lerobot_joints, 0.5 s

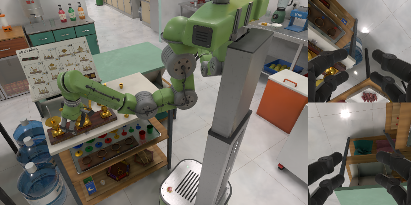R joints 44 -21 66 82 123 151 11, 391 -464 210, 22 -10 -97, 42 91 0, 45, tips 18 -31 147, 18 31 147, -18 30 147, -18 -31 147. L joints 52 -10 79 59 121 154 2, 387 539 271, 22 10 -97, -42 91 0, 33, tips 18 24 146, 18 -25 147, -18 -24 147, -18 24 147. Torso joints 762. Base. Camera -311 808 901, 52 -60 -61, -77 -63 -3
{"right_j1.pos": 43.6, "right_j2.pos": -20.5, "right_j3.pos": 65.7, "right_j4.pos": 82.2, "right_j5.pos": 122.6, "right_j6.pos": 150.7, "right_j7.pos": 11.3, "right_grip.pos": 36, "right_thumb_x.pos": 18.4, "right_thumb_y.pos": -30.8, "right_thumb_z.pos": 146.5, "right_index_x.pos": 18.4, "right_index_y.pos": 30.6, "right_index_z.pos": 146.5, "right_middle_x.pos": -18.4, "right_middle_y.pos": 30.5, "right_middle_z.pos": 146.6, "right_ring_x.pos": -18.4, "right_ring_y.pos": -31.2, "right_ring_z.pos": 146.6, "left_j1.pos": 51.6, "left_j2.pos": -10.2, "left_j3.pos": 79.1, "left_j4.pos": 59.0, "left_j5.pos": 121.3, "left_j6.pos": 154.5, "left_j7.pos": 1.5, "left_grip.pos": 26, "left_thumb_x.pos": 18.4, "left_thumb_y.pos": 24.3, "left_thumb_z.pos": 146.4, "left_index_x.pos": 18.4, "left_index_y.pos": -24.7, "left_index_z.pos": 146.8, "left_middle_x.pos": -18.4, "left_middle_y.pos": -23.9, "left_middle_z.pos": 146.7, "left_ring_x.pos": -18.4, "left_ring_y.pos": 24.0, "left_ring_z.pos": 146.8, "t1.pos": 762.4, "forward.pos": 0.0, "left.pos": 0.0, "turn_left.pos": 0.0}

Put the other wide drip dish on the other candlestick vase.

{"right_j1.pos": 29.5, "right_j2.pos": -24.4, "right_j3.pos": 57.0, "right_j4.pos": 95.0, "right_j5.pos": 126.8, "right_j6.pos": 141.7, "right_j7.pos": 30.0, "right_grip.pos": 20, "right_thumb_x.pos": 18.4, "right_thumb_y.pos": -18.4, "right_thumb_z.pos": 144.5, "right_index_x.pos": 18.4, "right_index_y.pos": 15.7, "right_index_z.pos": 143.5, "right_middle_x.pos": -18.4, "right_middle_y.pos": 15.5, "right_middle_z.pos": 143.5, "right_ring_x.pos": -18.4, "right_ring_y.pos": -16.4, "right_ring_z.pos": 143.5, "left_j1.pos": 46.6, "left_j2.pos": -22.6, "left_j3.pos": 79.9, "left_j4.pos": 68.7, "left_j5.pos": 125.2, "left_j6.pos": 148.3, "left_j7.pos": 10.8, "left_grip.pos": 26, "left_thumb_x.pos": 18.4, "left_thumb_y.pos": 24.5, "left_thumb_z.pos": 146.4, "left_index_x.pos": 18.4, "left_index_y.pos": -24.0, "left_index_z.pos": 147.1, "left_middle_x.pos": -18.4, "left_middle_y.pos": -24.2, "left_middle_z.pos": 146.7, "left_ring_x.pos": -18.4, "left_ring_y.pos": 24.3, "left_ring_z.pos": 146.9, "t1.pos": 759.0, "forward.pos": -0.1, "left.pos": 0.0, "turn_left.pos": 0.0}
